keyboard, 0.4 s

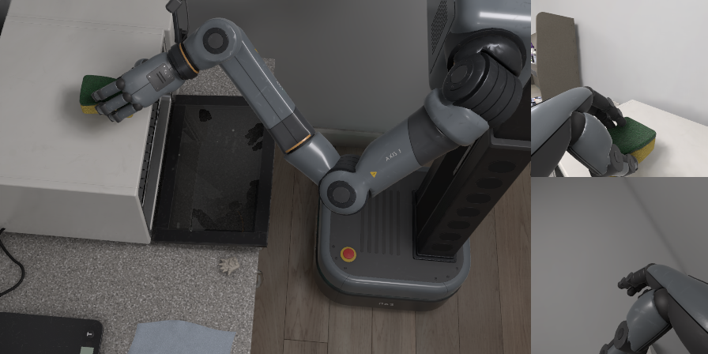R -39 927 1001, -64 14 -76, -73 -43 54, 96, tips 17 -13 122, 29 106 124, 6 107 125, -18 107 121. L -230 1116 705, -67 72 18, 51 27 82, 45, tips 17 -15 124, 26 -75 125, 6 -78 125, -15 -72 121. Camera 2312, 4 90 43, 100 -4 0

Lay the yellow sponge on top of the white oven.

L> a20 f31 w1 x15
